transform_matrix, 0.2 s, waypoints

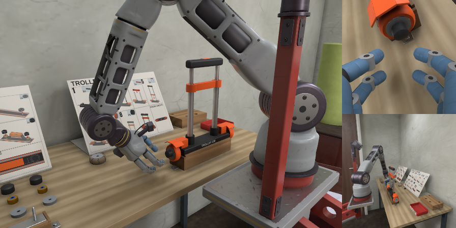R 628 200 51, 6 -74 -67, -89 27 -38, 40, tips 18 -28 146, 18 28 146, -18 28 146, -18 -28 147. Base. Camera 14 660 426, 72 -63 -28, -66 -75 0
matrix: -0.461 -0.885 0.064 0.628 -0.617 0.268 -0.740 0.200 0.638 -0.380 -0.670 0.051; gripper: 0.040; thumb: 0.018 -0.028 0.146; index: 0.018 0.028 0.146; middle: -0.018 0.028 0.146; ring: -0.018 -0.028 0.147
base: 0.000 0.000 0.000

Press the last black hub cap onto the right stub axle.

matrix: -0.598 -0.787 0.151 0.641 -0.671 0.389 -0.631 0.204 0.439 -0.479 -0.761 0.055; gripper: 0.041; thumb: 0.018 -0.029 0.147; index: 0.018 0.029 0.146
